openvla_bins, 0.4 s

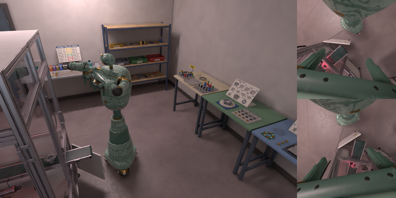R -643 -155 1904, 0 87 49, 72 34 -61, 110. L -494 -66 1797, -7 79 61, 83 38 -40, 110. Base. Camera 2198, 0 -87 -49

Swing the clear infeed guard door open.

128 128 128 128 128 128 255 96 151 140 161 84 119 255 128 128 128
